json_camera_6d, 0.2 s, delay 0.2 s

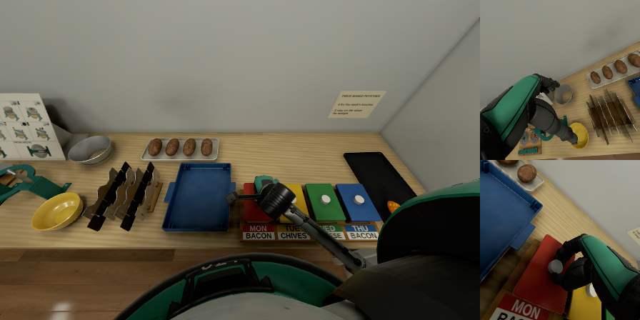R 67 132 564, 0 64 77, 1 -77 64, 21, tips 14 28 124, 24 65 125, 6 62 126, -10 43 56, -22 42 51. L -483 -131 268, 0 64 77, 21 75 -63, 96, tips 15 12 123, 21 -106 124, 4 -106 125, -13 -107 122, -28 -104 102. Base. Head -12 50. Camera 609, 0 -63 -77
{"right": {"position": [0.067, 0.132, 0.564], "rotation": [-1.000, -0.009, 0.009, 0.012, -0.770, 0.638], "gripper": 0.021, "thumb": [0.014, 0.028, 0.124], "index": [0.024, 0.065, 0.125], "middle": [0.006, 0.062, 0.126], "ring": [-0.010, 0.043, 0.056], "little": [-0.022, 0.042, 0.051]}, "left": {"position": [-0.483, -0.131, 0.268], "rotation": [0.978, -0.160, 0.132, 0.208, 0.748, -0.630], "gripper": 0.096, "thumb": [0.015, 0.012, 0.123], "index": [0.021, -0.106, 0.124], "middle": [0.004, -0.106, 0.125], "ring": [-0.013, -0.107, 0.122], "little": [-0.028, -0.104, 0.102]}, "base": [0.000, 0.000, 0.000], "head": [-0.209, 0.874]}

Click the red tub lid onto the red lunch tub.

{"right": {"position": [0.067, 0.135, 0.568], "rotation": [-1.000, -0.009, 0.008, 0.012, -0.770, 0.638], "gripper": 0.006, "thumb": [0.016, 0.050, 0.117], "index": [0.022, 0.055, 0.122], "middle": [0.005, 0.051, 0.121], "ring": [-0.011, 0.043, 0.056], "little": [-0.022, 0.042, 0.051]}, "left": {"position": [-0.483, -0.131, 0.268], "rotation": [0.978, -0.160, 0.132, 0.208, 0.748, -0.630], "gripper": 0.096, "thumb": [0.015, 0.012, 0.123], "index": [0.021, -0.106, 0.124], "middle": [0.004, -0.106, 0.125], "ring": [-0.013, -0.107, 0.122], "little": [-0.028, -0.104, 0.102]}, "base": [0.000, 0.000, 0.000], "head": [-0.208, 0.873]}
